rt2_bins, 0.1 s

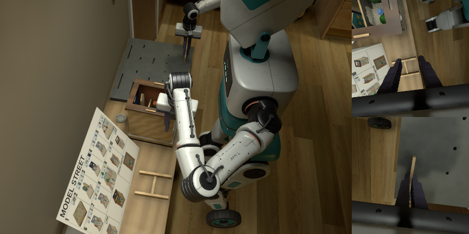R 266 -455 19, 0 0 -100, 99 -12 0, 5. L 323 178 238, 0 -1 -100, -98 18 -1, 42. Base. Camera 360 806 1207, -3 -57 -82, -100 -3 6

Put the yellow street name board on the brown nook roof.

0 128 128 128 128 128 128 254 128 145 127 128 128 128 171 128 128 128
